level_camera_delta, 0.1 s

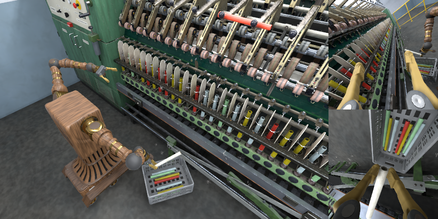R -93 1299 701, 53 84 -10, -15 20 97, 20. L -422 778 1188, 89 7 -45, -45 34 -83, 100. Camera 1683, -1 70 72, 100 2 0

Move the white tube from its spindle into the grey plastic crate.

R500517500500500500480 L501517500
